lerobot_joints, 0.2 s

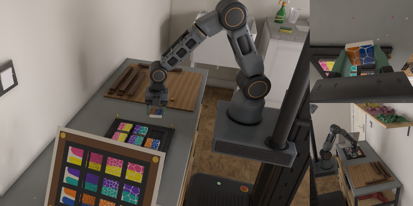R joints -18 21 118 0 41 97, 436 121 73, 0 0 -100, -98 -20 0, 51. Torso joints 489. Base. Camera 221 1071 737, 19 -82 -54, -97 -25 4
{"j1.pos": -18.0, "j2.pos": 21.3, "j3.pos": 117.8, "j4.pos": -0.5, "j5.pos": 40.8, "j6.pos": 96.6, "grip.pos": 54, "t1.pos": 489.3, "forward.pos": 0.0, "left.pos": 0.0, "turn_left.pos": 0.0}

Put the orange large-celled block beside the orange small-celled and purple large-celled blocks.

{"j1.pos": -25.1, "j2.pos": 23.1, "j3.pos": 116.7, "j4.pos": 0.3, "j5.pos": 40.1, "j6.pos": 111.1, "grip.pos": 43, "t1.pos": 489.3, "forward.pos": 0.0, "left.pos": 0.0, "turn_left.pos": 0.0}
